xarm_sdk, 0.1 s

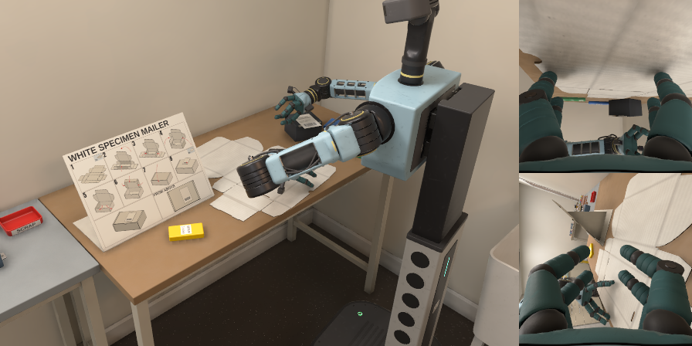R 591 -149 148, 28 92 -28, 23 -35 -91, 34, tips 19 -26 130, 19 25 130, -19 25 130, -19 -25 130. L 403 18 31, 18 -69 -70, 97 26 0, 112, tips 19 66 131, 19 -66 131, -19 -66 131, -19 66 131. Base. Camera -428 1284 991, 52 -67 -53, -78 -62 1
right.set_servo_cartesian([591.4, -148.6, 148.0, -107.3, -17.9, -11.4])
right.set_gripper_position(262)
right.move_thumb(18.6, -25.7, 130.1)
right.move_index(18.6, 25.0, 129.9)
right.move_middle(-18.6, 25.0, 129.9)
right.move_ring(-18.6, -25.0, 129.9)
left.set_servo_cartesian([403.0, 17.8, 31.4, -179.9, 45.9, 104.9])
left.set_gripper_position(850)
left.move_thumb(18.6, 66.1, 131.1)
left.move_index(18.6, -66.0, 131.1)
left.move_middle(-18.6, -66.0, 131.1)
left.move_ring(-18.6, 66.1, 131.0)
base.move(0.0, 0.0, 0.0)

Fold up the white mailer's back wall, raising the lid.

right.set_servo_cartesian([591.8, -148.6, 142.7, -107.5, -18.0, -11.4])
right.set_gripper_position(328)
right.move_thumb(18.6, -29.6, 130.6)
right.move_index(18.6, 29.7, 130.8)
right.move_middle(-18.6, 29.7, 130.8)
right.move_ring(-18.6, -29.7, 130.8)
left.set_servo_cartesian([403.1, 18.1, 25.6, -180.1, 46.0, 104.9])
left.move_index(18.6, -66.1, 131.0)
left.move_middle(-18.6, -66.1, 131.0)
base.move(0.1, 0.2, 0.0)
